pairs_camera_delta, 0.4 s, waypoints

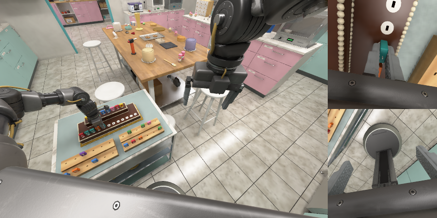R 129 -19 343, 0 64 77, 99 10 -9, 110. L -432 119 772, 0 64 77, 51 66 -55, 11. Camera 749, 0 -64 -77

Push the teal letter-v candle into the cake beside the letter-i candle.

R: position x=+0 y=+0 z=+0 rotation rx=+0.0 ry=+0.0 rz=+0.1 | L: position x=+0 y=+1 z=+0 rotation rx=+0.0 ry=-0.1 rz=+0.0 grip=+18
